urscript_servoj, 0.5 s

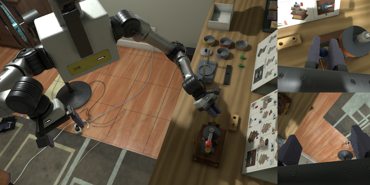R joints 110 40 -78 97 -75 97 60, 521 -168 587, 18 19 -96, 4 -98 -18, 94. L joints -1 41 -3 117 8 -64 -138, 507 433 200, 78 26 -57, 32 -95 0, 17. Torso joints 432. Camera 981 -41 1202, -60 17 -78, 42 90 -14
servoj([1.9239, 0.6960, -1.3630, 1.6891, -1.3043, 1.7011, 1.0487]) # right
rq_move(0) # right
servoj([-0.0152, 0.7133, -0.0573, 2.0370, 0.1368, -1.1121, -2.4111]) # left
rq_move(209) # left
set_torso([0.432])

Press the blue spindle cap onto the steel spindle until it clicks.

servoj([1.9242, 0.6961, -1.3628, 1.6881, -1.3040, 1.7017, 1.0478]) # right
servoj([0.1125, 0.7614, -0.1106, 2.0569, 0.2584, -1.1644, -2.4745]) # left
rq_move(255) # left
